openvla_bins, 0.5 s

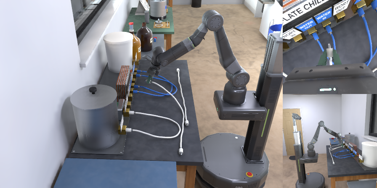R 53 -90 1839, -27 72 64, 45 -49 75, 19. Base. Camera 1020, -3 -85 -53

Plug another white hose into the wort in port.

90 188 85 125 75 95 1 128 128 128
